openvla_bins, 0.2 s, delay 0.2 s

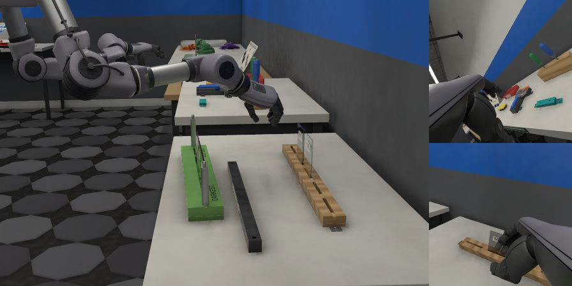R 135 -72 1342, 12 71 70, 98 -17 1, 24, tips 15 27 124, 22 66 126, 5 66 125, -13 66 122, -32 67 110. L -249 -313 1971, 34 62 71, -61 72 -34, 96, tips 15 12 123, 26 -105 124, 5 -106 125, -16 -106 122, -40 -102 103. Base. Camera 472, -2 -96 -28

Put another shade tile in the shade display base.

158 126 138 130 132 130 63 128 128 128 128 128 128 128 128 128 128 128 128 128 128 128 128 128 128 128 128 128 255 128 128 128 128 128 128 128 128 128 128 128 128 128 128 128 128 128 128
